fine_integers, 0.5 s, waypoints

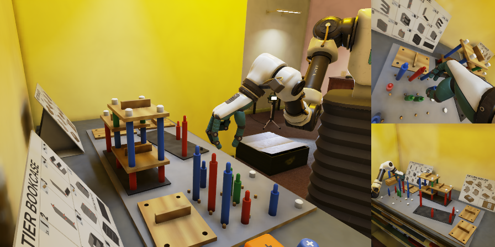R 529 -322 198, 0 1 -100, 66 -76 -1, 30, tips 15 24 124, 24 69 125, 6 70 125, -10 40 66, -21 39 60. Base. Camera 1116 -43 450, -78 -55 -30, -58 81 1
52930,-32250,19849,-29333,-10953,-29,3027,1519,2432,12418,2404,6931,12545,640,6988,12509,-979,4003,6610,-2142,3875,5950,0,0,0

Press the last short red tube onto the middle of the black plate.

55291,-26273,16115,-31283,-2417,125,3086,1522,2442,12419,2389,6956,12471,621,7006,12465,-983,3994,6609,-2145,3877,5999,4,10,2
